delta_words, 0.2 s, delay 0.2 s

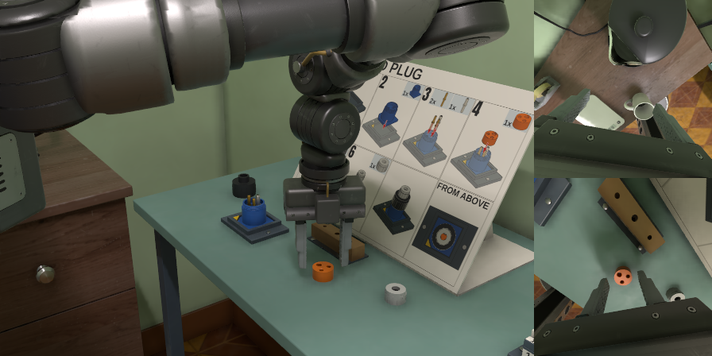R 73 469 808, 0 100 -1, 100 0 6, 50. L -650 226 1140, 0 100 0, 91 0 -42, 110. Base. Camera 502, -1 39 92, 100 2 0

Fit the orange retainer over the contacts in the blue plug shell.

R down 14 away 1 tipaway 0 L right 0 B500500500
